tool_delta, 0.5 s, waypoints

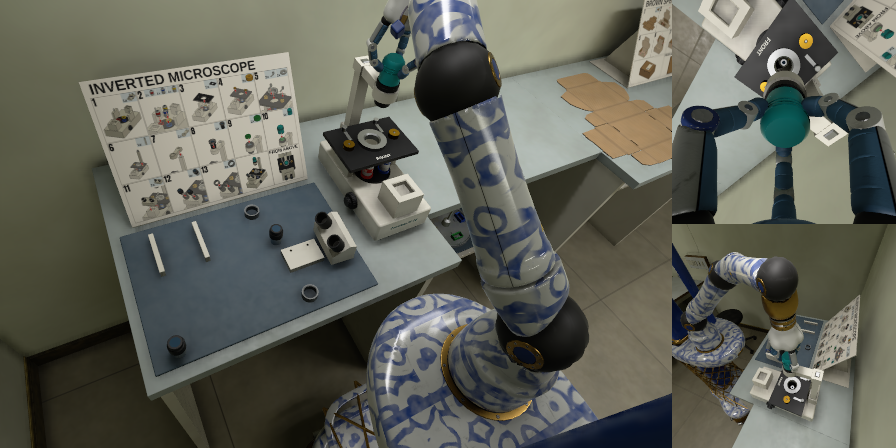R 173 421 742, -1 100 3, -64 -3 77, 36, tips 0 -25 145, 23 13 145, -23 13 145. Base. Camera 754, 11 78 62, 99 -14 0

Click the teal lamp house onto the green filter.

R500501518500500500485t500532481i461478469m540477468 B500500500
